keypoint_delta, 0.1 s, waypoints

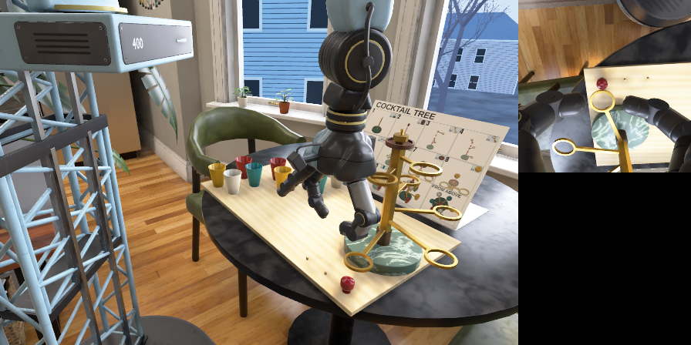R 130 323 500, -1 100 1, -46 -1 89, 40, tips 0 -33 158, 30 125 157, 0 31 160, -30 124 157. Base. Camera 513, 0 41 91, 100 1 0

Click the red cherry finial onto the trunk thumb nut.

R500588502500499499505501492t500501500i500500500m500500500 B500499500
